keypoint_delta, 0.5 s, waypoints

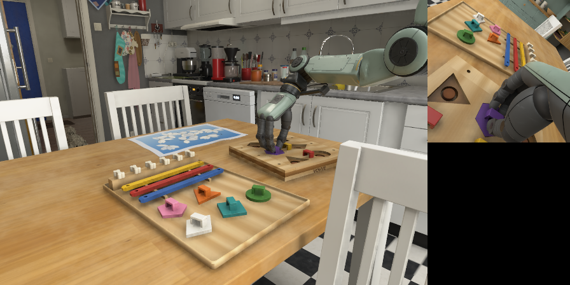R 185 266 862, -2 100 -1, -86 -2 -50, 14, tips 20 38 148, 31 71 150, 9 71 150, -13 51 67. Camera 321, -1 28 96, 100 2 0

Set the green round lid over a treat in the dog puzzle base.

R500500500510500505490500494t500496500i500507500m500507500r500497509
